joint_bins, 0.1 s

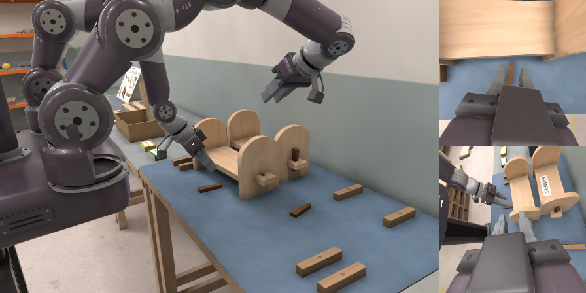R joints 11 39 13 67 -132 -84 66, 533 -113 310, -9 77 -63, 99 1 -13, 28. L joints -18 18 51 105 8 -27 -1, 443 76 85, 53 -11 -84, -21 -98 0, 34. Torso joints 757. Base. Camera -19 -760 476, 49 81 -33, 85 -53 -5

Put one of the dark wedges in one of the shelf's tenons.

128 128 128 128 128 128 128 77 128 136 130 121 127 125 129 91 128 128 128 128
